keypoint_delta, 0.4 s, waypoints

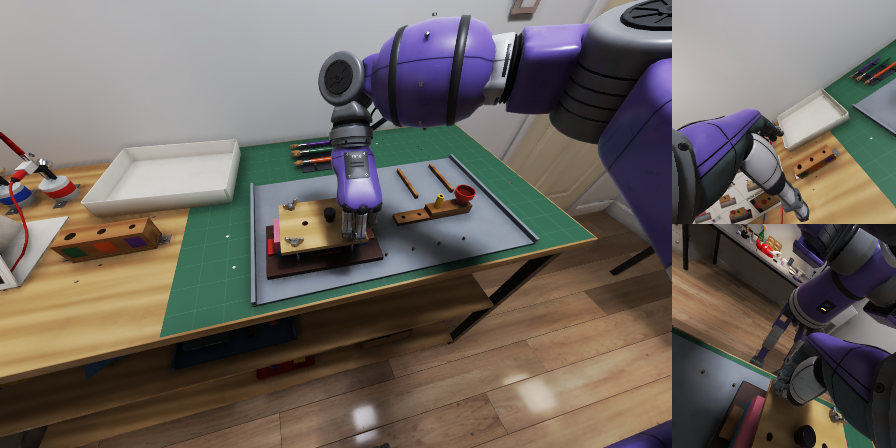R 44 318 279, 0 100 0, 10 0 -99, 0, tips 13 41 123, 21 42 121, 4 57 125, -13 54 123. L -433 94 201, 0 100 0, 24 0 -97, 96, tips 15 12 123, 21 -106 124, 4 -106 125, -13 -107 122. Base. Head -14 48. Camera 421, 0 74 67, 100 0 0

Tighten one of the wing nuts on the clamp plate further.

R499500497505500500497500500t506530485i499494497m500488495r501492497 L500500500 B500500500
